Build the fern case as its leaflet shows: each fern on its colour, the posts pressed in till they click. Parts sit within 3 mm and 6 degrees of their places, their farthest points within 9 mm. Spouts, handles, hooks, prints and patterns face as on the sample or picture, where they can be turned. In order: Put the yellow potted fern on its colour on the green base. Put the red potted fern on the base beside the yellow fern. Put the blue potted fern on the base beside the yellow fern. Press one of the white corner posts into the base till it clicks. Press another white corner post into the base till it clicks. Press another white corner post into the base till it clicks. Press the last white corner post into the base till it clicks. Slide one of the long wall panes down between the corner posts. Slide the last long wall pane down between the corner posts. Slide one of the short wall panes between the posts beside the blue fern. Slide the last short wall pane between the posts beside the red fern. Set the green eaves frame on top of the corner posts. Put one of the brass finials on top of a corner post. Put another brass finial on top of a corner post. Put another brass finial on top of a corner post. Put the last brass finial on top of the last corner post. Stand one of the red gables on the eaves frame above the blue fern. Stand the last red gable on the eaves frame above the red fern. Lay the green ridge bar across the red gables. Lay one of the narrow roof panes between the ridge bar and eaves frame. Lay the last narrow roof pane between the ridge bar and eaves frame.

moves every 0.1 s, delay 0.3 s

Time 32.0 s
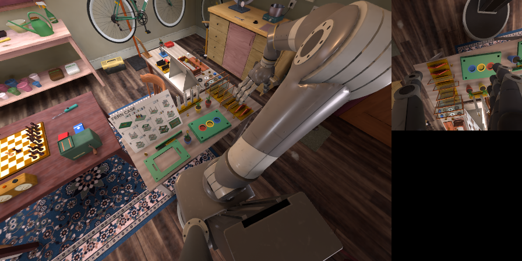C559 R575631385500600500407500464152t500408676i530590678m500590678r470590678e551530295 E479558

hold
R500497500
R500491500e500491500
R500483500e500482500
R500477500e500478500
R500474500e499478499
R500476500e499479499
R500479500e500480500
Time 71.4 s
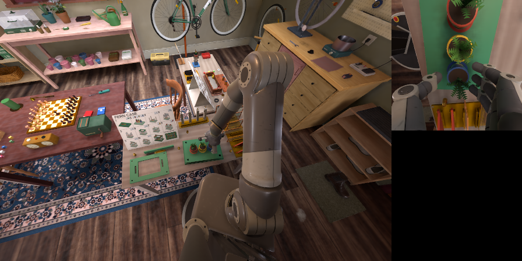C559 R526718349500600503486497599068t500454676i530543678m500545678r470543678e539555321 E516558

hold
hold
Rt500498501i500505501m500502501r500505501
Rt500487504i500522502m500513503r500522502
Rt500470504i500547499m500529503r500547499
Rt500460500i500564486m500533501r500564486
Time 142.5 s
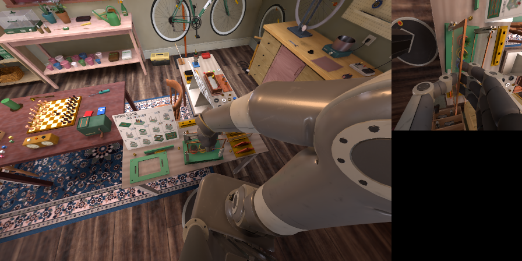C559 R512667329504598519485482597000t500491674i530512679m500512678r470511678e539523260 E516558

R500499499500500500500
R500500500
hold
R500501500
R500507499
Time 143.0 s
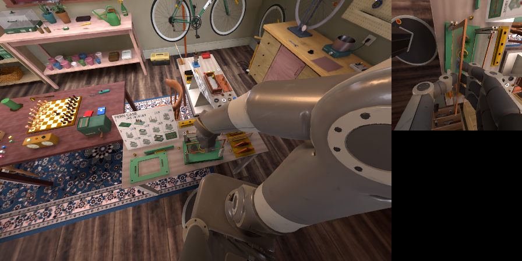C559 R511669329505598520484481597000t500491674i530512679m500511678r470511678e539524262 E516558

R501515500e508505523
R501523501
R500528501
R499531499
R500531499
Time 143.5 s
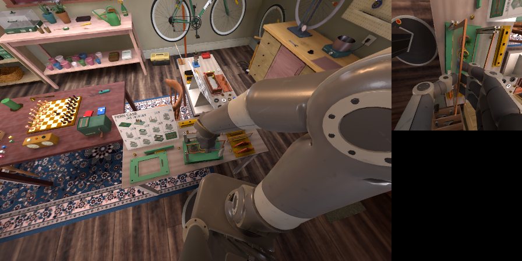C559 R511672329505598519484482597000t500491674i530512679m500511678r470511678e541524268 E516558

R500530499
R500529499
R500527499
R500523500
R500515500i500487494r500487494
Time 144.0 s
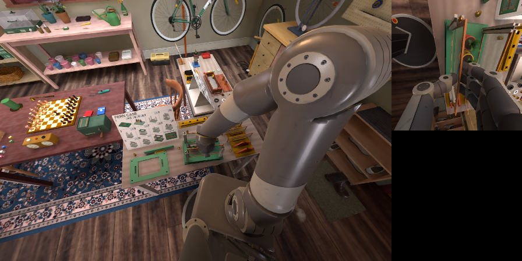C559 R511689329505598519484482597000t500491674i530512679m500511678r470511678e539531289 E516558

R501509500t500514494i500490496m500490497r500490496
R501505500t500505498i500497499m500497499r500497499
R500502500t500499500i500501500m500501500r500501500
R499502500t500498500i500502500m500502500r500502500
Rt500496500i500503500m500503500r500503500
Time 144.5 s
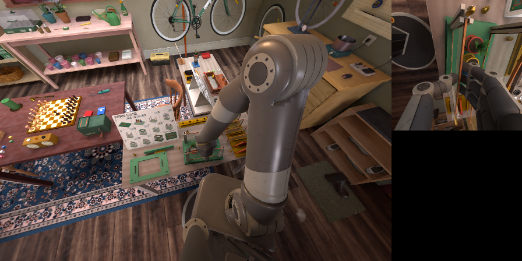C559 R511700329505598519484482597000t500491674i530512679m500512679r470511678e533538300 E516558

Rt500496500i500504500m500504500r500504500
R500501500t500491501i500505499m500505499r500505499
hold
Rt500494501
R500499500t500497501i500501500
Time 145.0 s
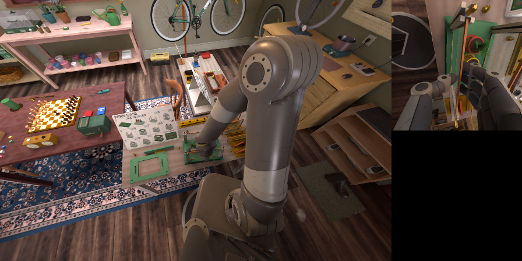C559 R511701329505598519484482597004t500488674i530516679m500515679r470515679e532539301 E516558

hold
R500497500i500499500
R500491500
R501483500e510489484
R504475503e520486477
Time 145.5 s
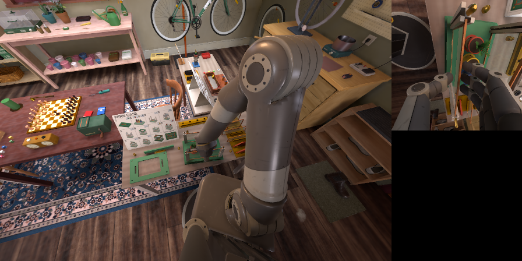C559 R511701329505598520484482597016t500480675i530519678m500519678r470519678e532539301 E516558

R507470506499499500500
R513472512498498501500
R520476519
R525480526499498501500e520494487
R530484531498498501500t500503499i500498499m500498499r500499499e521499494
